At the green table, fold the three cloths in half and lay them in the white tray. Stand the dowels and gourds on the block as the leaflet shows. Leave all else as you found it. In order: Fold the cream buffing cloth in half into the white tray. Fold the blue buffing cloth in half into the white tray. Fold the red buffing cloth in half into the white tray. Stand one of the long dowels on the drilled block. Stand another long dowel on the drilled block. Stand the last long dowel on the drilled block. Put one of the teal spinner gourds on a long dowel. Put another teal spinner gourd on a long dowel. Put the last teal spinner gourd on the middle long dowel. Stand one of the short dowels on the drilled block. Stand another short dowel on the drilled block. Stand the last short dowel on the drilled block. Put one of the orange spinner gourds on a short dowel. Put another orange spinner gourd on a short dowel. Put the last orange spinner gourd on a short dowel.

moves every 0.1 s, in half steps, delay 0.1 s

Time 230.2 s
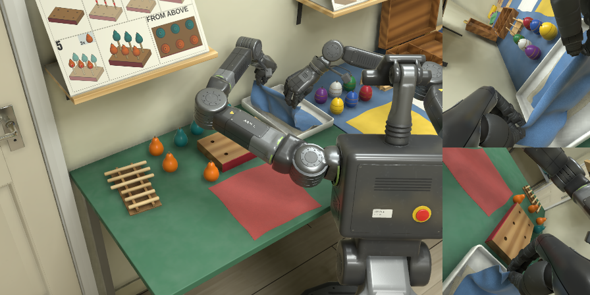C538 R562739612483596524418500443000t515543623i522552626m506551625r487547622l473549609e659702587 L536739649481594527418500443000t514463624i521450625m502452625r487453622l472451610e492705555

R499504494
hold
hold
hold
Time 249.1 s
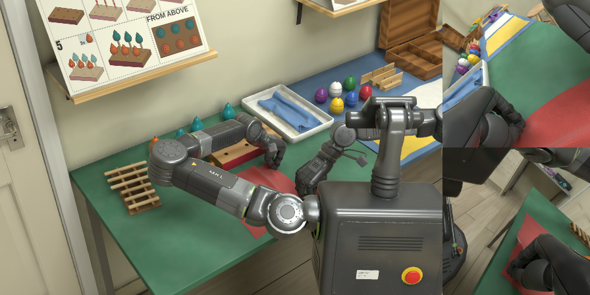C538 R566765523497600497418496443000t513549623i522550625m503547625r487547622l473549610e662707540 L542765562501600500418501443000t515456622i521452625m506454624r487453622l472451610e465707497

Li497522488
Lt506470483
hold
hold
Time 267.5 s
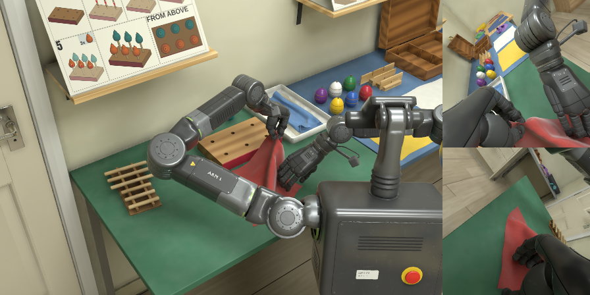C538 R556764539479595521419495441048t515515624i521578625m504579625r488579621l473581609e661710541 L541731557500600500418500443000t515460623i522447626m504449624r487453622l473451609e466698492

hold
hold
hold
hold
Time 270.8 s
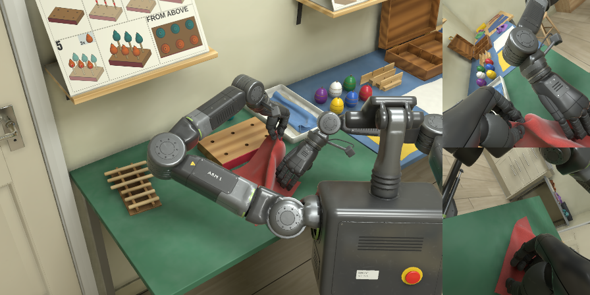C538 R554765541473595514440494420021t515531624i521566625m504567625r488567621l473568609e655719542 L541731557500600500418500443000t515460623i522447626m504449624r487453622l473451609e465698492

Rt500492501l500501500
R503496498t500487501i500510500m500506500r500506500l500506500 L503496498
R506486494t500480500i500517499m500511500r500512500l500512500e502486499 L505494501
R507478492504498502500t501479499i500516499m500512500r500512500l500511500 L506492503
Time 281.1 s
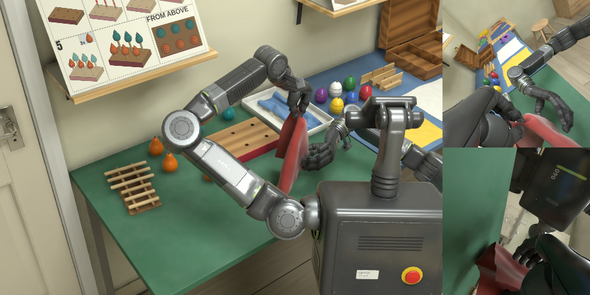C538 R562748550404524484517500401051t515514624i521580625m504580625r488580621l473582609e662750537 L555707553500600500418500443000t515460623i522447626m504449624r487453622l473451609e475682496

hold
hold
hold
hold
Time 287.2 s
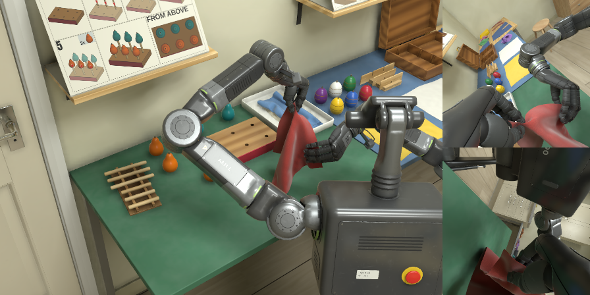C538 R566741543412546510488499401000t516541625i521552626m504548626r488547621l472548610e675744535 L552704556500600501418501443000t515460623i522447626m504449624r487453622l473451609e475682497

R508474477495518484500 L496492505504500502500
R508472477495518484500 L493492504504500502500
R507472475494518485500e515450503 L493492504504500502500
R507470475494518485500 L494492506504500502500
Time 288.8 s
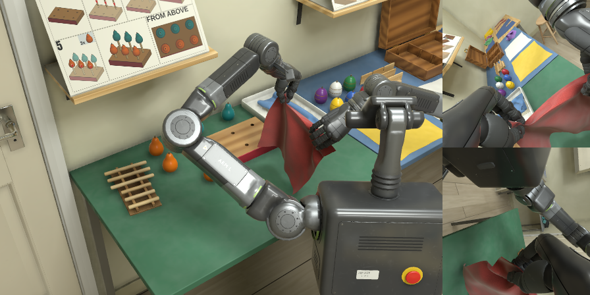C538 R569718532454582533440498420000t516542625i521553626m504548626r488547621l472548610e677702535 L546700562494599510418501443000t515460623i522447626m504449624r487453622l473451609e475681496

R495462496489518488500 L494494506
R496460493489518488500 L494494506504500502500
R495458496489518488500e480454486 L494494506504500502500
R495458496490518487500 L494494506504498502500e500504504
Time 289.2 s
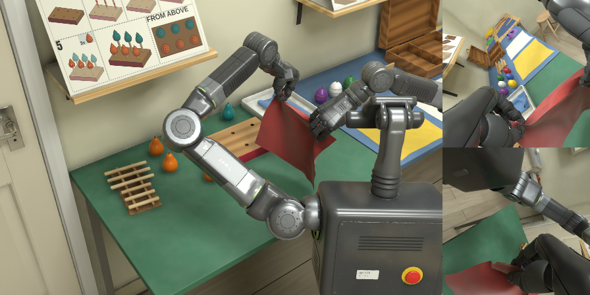C538 R568711531466589531430498429000t516542625i521553626m504548626r488547621l472548610e673693534 L544700564492599513418501443000t515460623i522447626m504449624r487453622l473451609e475681496

R495458496489518488500 L496492505504500502500
R495458496489518488500 L496494505504500502500
R495458496489516488500 L496494505504500502500
R497466495492514491500 L495496503504500502500
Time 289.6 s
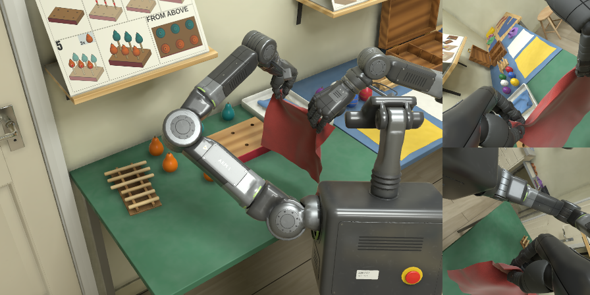C538 R567702531478594527421499439000t516542625i521553626m504548626r488547621l472548610e668684531 L543699565490598515418501443000t515460623i522447626m504449624r487453622l473451609e475682497

R500474496494510494500 L497496502
hold
R502494496499502498500
hold
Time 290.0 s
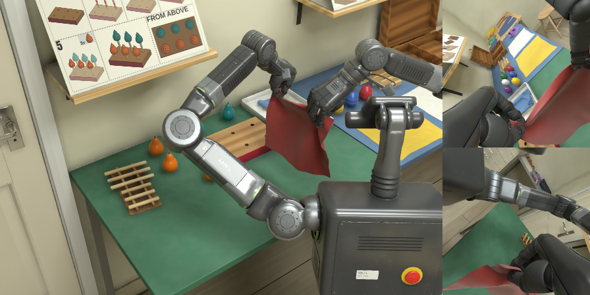C538 R566699530483596524418500443000t516542625i521553626m504549626r488548622l472548610e664680529 L542698566490598516418501443000t515460623i522447626m504449625r487453622l473451609e475681496

hold
hold
hold
hold
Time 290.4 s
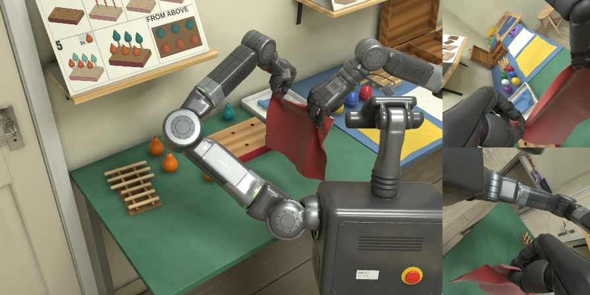C538 R566699530484596524417500444000t516542625i521553626m504549626r488548622l472548610e664679529 L542698566490598516418501443000t515460623i522447626m504449625r487453622l473451609e475681497

hold
hold
hold
hold
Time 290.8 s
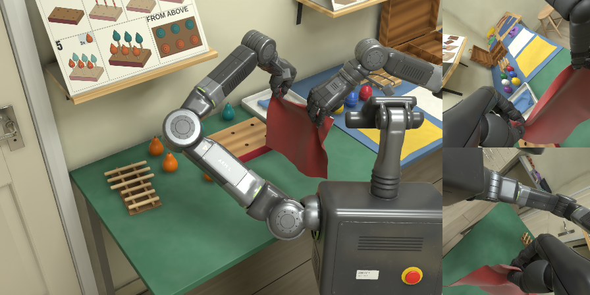C538 R566699530484596524417500444000t516542625i521553626m504549626r488548622l472548610e664679529 L542698566490598516418501443000t515460623i522447626m504449625r487453622l473451609e475681496

hold
hold
hold
hold
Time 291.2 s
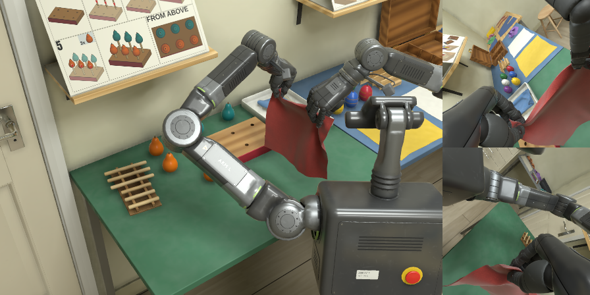C538 R566699530484596524417500444000t516542625i521553626m504549626r488548622l472548610e664679529 L542698566490598516418501443000t515460623i522447626m504449625r487453622l473451609e475681496

hold
hold
hold
hold
B505498499
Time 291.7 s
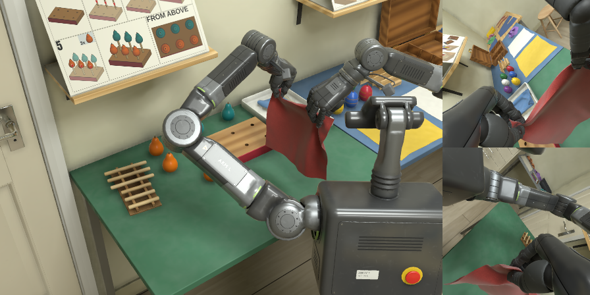C538 R566699530484596524417500444000t516542625i521553626m504549626r488548622l472548610e664679529 L542698566490598516418501443000t515460623i522447626m504449625r487453622l473451609e475681496

B514494498
B526490497
L505502509 B537486495
B545483494
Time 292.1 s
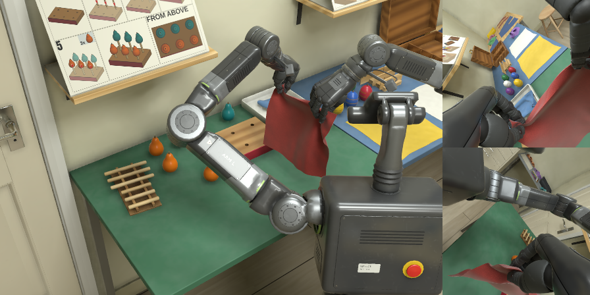C538 R570698538484596525417501444000t516542625i521553626m504549626r488548622l472548610e667680534 L546698573490598517417501444000t515460623i522447626m504449625r487453622l473451609e478681503

B551480493
B553479493
B554479493
B551480493
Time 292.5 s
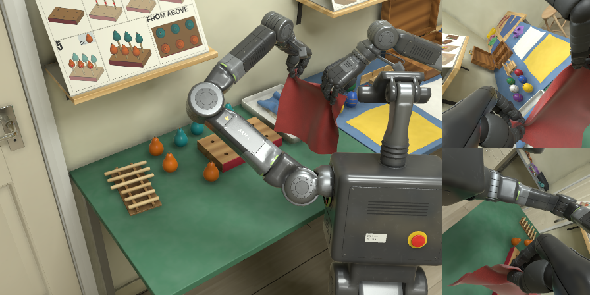C538 R582699562485596524416500446000t516542625i521553626m504549626r488548622l472548610e678680554 L559699598490598517416501446000t515460623i522447626m504449625r487453622l473451609e489681527

B545482494
B537486495
B528490497
B516494498
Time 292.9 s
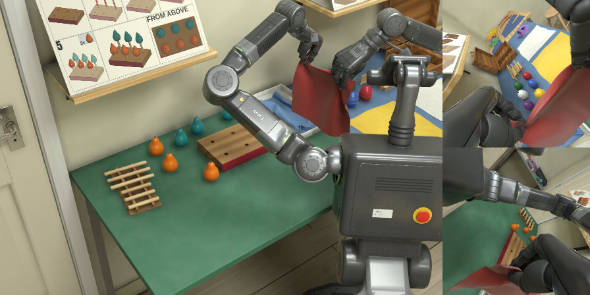C538 R593699580485596525415500448000t516542625i521553626m504549626r488548622l472548610e689679572 L570699617490598517415500447000t515460623i522447626m504449625r487453622l473451609e499682548

hold
hold
hold
hold
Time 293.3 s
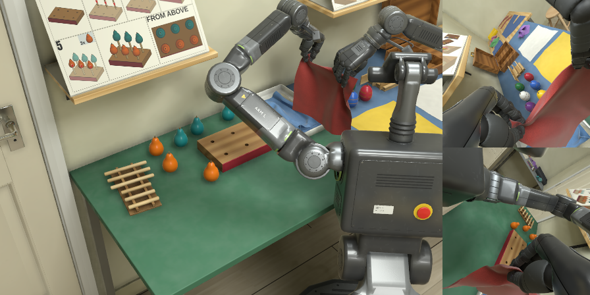C538 R593698581485596525415500448000t516542625i521553626m504549626r488548622l472548610e691679576 L570698618490598517415501447000t515460623i522447626m504449625r487453622l473451609e501681553

hold
hold
hold
hold
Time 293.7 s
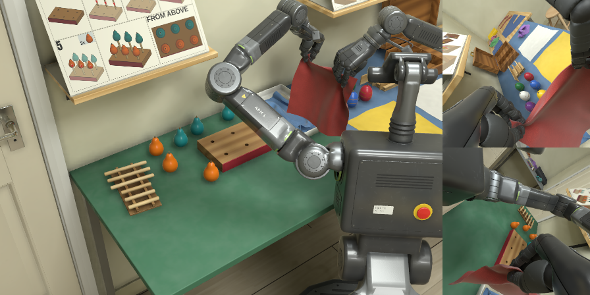C538 R593699583485596525415500448000t516542625i521553626m504549626r488548622l472548610e691679576 L571699619490598517415501447000t515460623i522447626m504449625r487453622l473451609e501681553

hold
hold
R502498499500500500500 L502498499
hold
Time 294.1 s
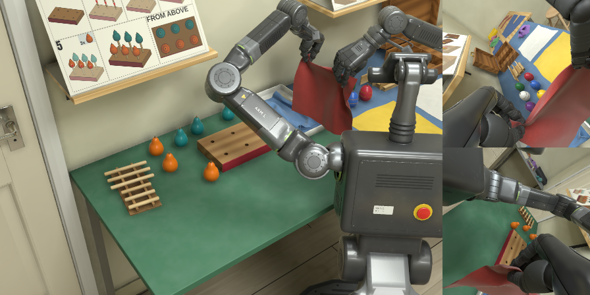C538 R593698582485596525415500448000t516542625i521553626m504549626r488548622l472548610e691679576 L571698619490598517415501447000t515460623i522447626m504449625r487453622l473451609e501681553

R502498496
hold
hold
hold
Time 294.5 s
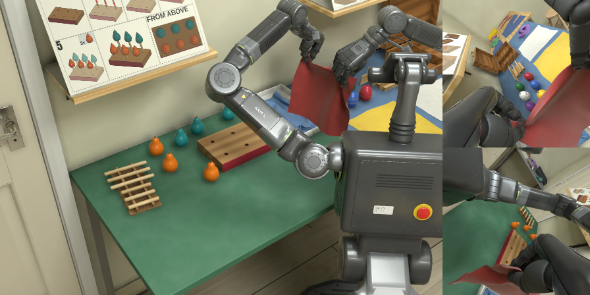C538 R593698582485596525415500448000t516542625i521553626m504549626r488548622l472548610e690679576 L571698619490598517415501447000t515460623i522447626m504449625r487453622l473451609e501681553

hold
hold
hold
hold
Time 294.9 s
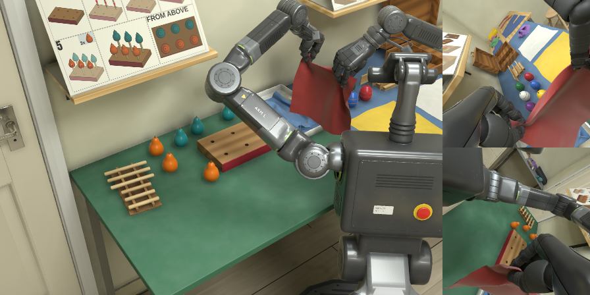C538 R593698582485596525415500448000t516542625i521553626m504549626r488548622l472548610e690679576 L571698619490598517415501447000t515460623i522447626m504449625r487453622l473451609e501681553

hold
hold
hold
hold
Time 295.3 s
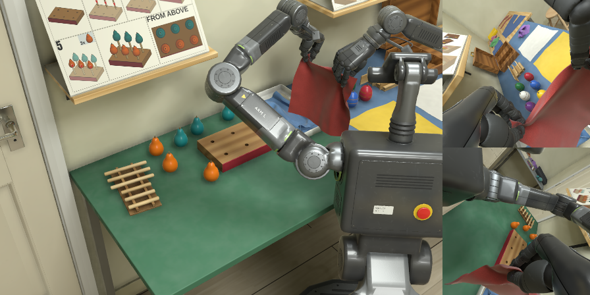C538 R593698582485596525415500448000t516542625i521553626m504549626r488548622l472548610e690679576 L571698619490598517415501447000t515460623i522447626m504449625r487453622l473451609e501681553

hold
hold
hold
hold
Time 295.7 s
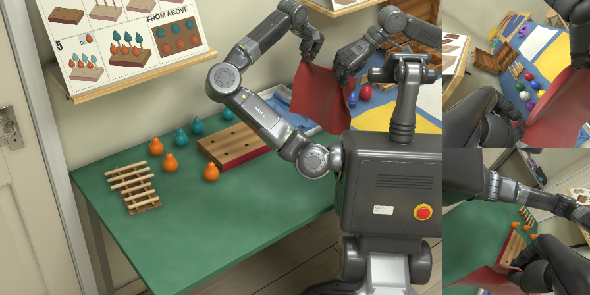C538 R593698582485596525415500448000t516542625i521553626m504549626r488548622l472548610e690679576 L571698619490598517415501447000t515460623i522447626m504449625r487453622l473451609e501681553

hold
hold
hold
hold
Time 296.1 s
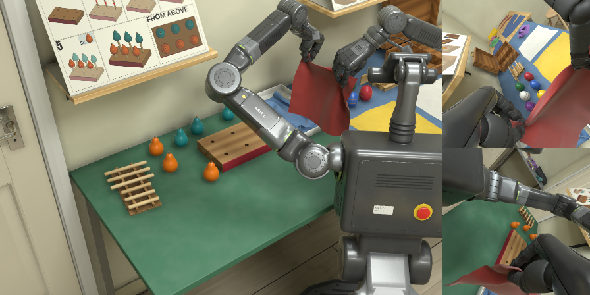C538 R593698582485596525415500448000t516542625i521553626m504549626r488548622l472548610e690679576 L571698619490598517415501447000t515460623i522447626m504449625r487453622l473451609e501681553

hold
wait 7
R505500504 L506498506
R505500513501498502500 L509500516
R508502526 L511504526501498502500
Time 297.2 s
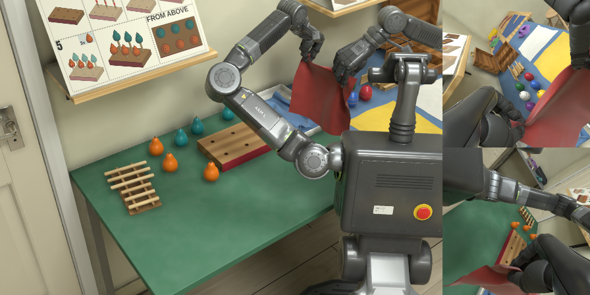C538 R593698583485596525415500448000t516542625i521553626m504549626r488548622l472548610e690679576 L571698619490598517415501447000t515460623i522447626m504449625r487453622l473451609e501681553

R507502533501496502500 L512506532504498502500
R506502534 L513504534504498502500
R506500534 L511504535504498502500
R505502532502498499500 L511504535
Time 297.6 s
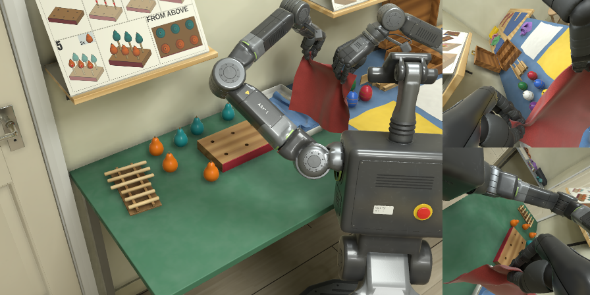C538 R594699589484596524416500446000t516542625i521553626m504549626r488547622l472548610e690682578 L573700626489598518416500446000t515460623i522447626m504449625r487453622l473451609e504680556

R503502533502496499500e487504505 L509506536501498502500
R499502535500496500500 L508504537504496502500
R499500535 L505504536
R496502533501498502500 L502504536504498502500
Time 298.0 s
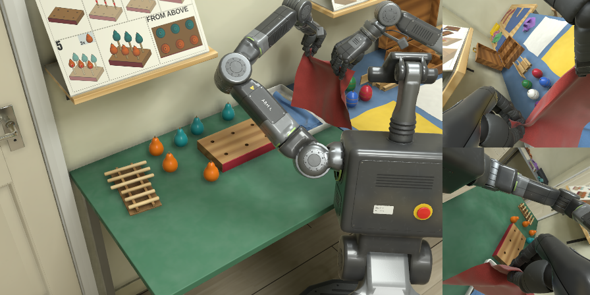C538 R594700597484596524417500444000t516542625i521553626m504549626r488547622l472548610e687684580 L574701634487597519417500445000t515460623i522447626m504449625r487453622l473451609e508678561

R494502534 L498504536
R491502533 L496506537504498502500
R490502531500498500500 L493506536504498502500
R490502531 L492504535504498502500
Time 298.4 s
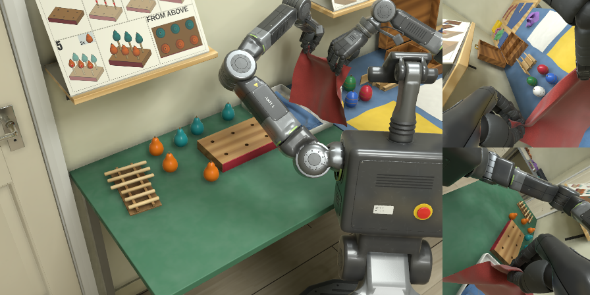C538 R593701604483596524417500444000t516542625i521553626m504549626r488547621l472548610e683686581 L574702642486597520417500444000t515460623i522447626m504449625r487453622l473451609e511678564

R490502531 L492504535504500502500
R490500531 L492504535505500501500
R490500531 L490504536505500501500
R487502530e467496498 L488504535504500502500
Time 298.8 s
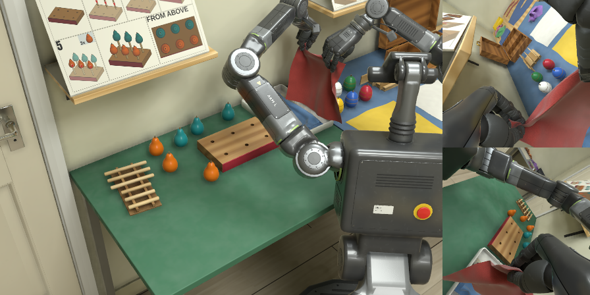C538 R590702611483596523418500443000t516542625i521553626m504549626r488547621l472548610e677687583 L572704650485596522418500443000t515460623i522447626m504449625r487453622l473451609e514679567

R487502530e465488495 L488504535504500502500
R487500530e463486491 L487504533504500502500
R486500529 L485502534504500502500
R484500528 L484504532504500502500
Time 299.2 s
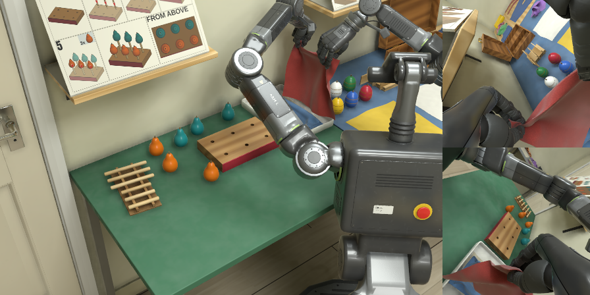C538 R587703619483596523418500443000t516542625i521553626m504549626r488547621l472548610e670686582 L569705657483595525418500443000t515460623i522447626m504449625r487453622l473451609e516680571

R483500526 L483504531504500502500
R488500519 L485502522504500502500
R493500511 L490500515
R498498504 L497498506
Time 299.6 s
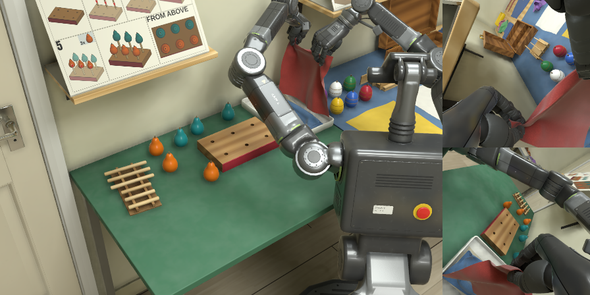C538 R583704625483596523418500443000t516542625i521553626m504549626r488547621l472548610e660687581 L565706664482595526418500443000t515460623i522447626m504449625r487453622l473451609e519682574

R502496499 L501498502
hold
hold
hold
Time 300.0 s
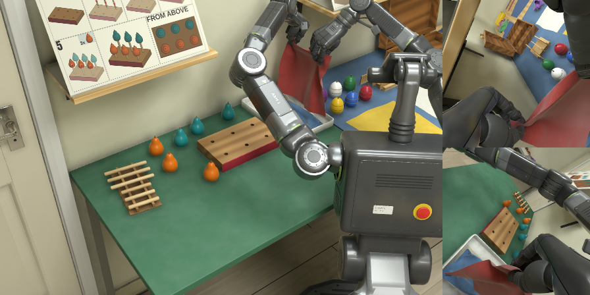C538 R583704626483596524418500443000t516542625i521553626m504549626r488547621l472548610e658687581 L564706665482595527418500443000t515460623i522447626m504449625r487453622l473451609e519682574

hold
hold
hold
hold
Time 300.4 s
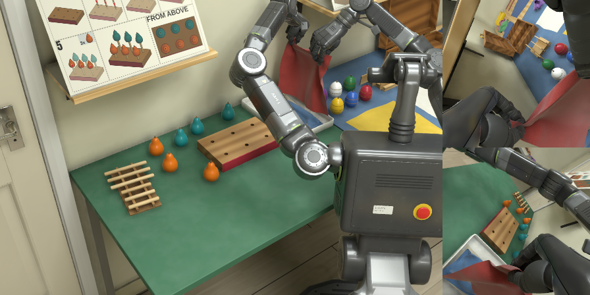C538 R583704626483596524418500443000t516542625i521553626m504549626r488547621l472548610e658687581 L564706665482595527418500443000t515460623i522447626m504449625r487453622l473451609e519682574

hold
hold
hold
hold
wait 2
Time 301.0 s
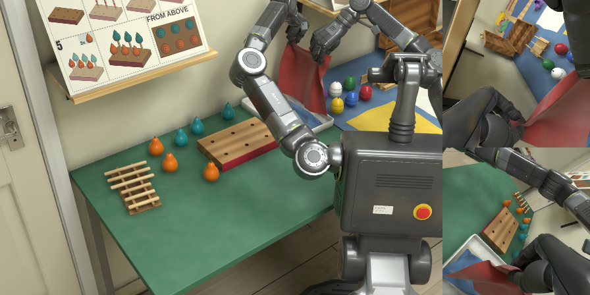C538 R583704626483596524418500443000t516542625i521553626m504549626r488547621l472548610e658687581 L564707665482595527418500443000t515460623i522447626m504449625r487453622l473451609e519682574

hold
hold
hold
hold
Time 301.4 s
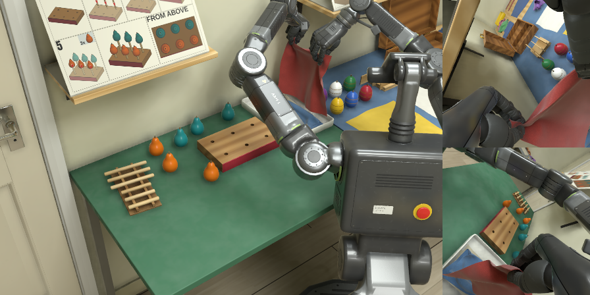C538 R583704626483596524418500443000t516542625i521553626m504549626r488547621l472548610e658687581 L564707665482595527418500443000t515460623i522447626m504449625r487453622l473451609e519682574

hold
L502498499
R508498498 L505502501
R513502502 L510508506
R517510506503502501500 L511516507
R517516506 L508524507
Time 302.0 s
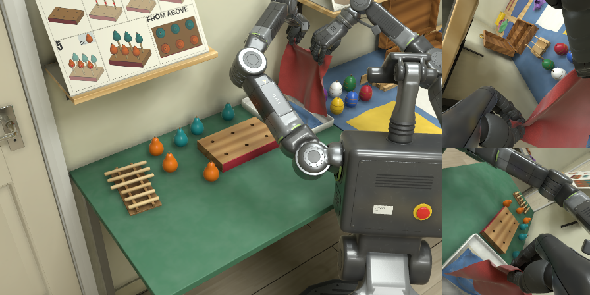C538 R583704627483596524418500443000t516542625i521553626m504549627r488547621l472548610e658687581 L565707666482595527418500443000t515460623i522447626m504449625r487453622l473451609e520682575

R512520500 L504530502
R504524495 L495530496
R497524490 L488526491
R493522488 L483520487
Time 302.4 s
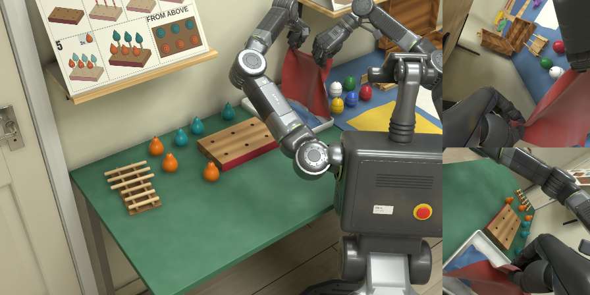C538 R585709628483595525418500443000t516542625i521553626m504549627r488547621l472548610e663690583 L566713667482595527418500443000t515460623i522447626m504449625r487453622l473451609e519684575

R488516484 L478514482
R483512482 L476510482
R479506480 L474506478
R479504480 L475502480
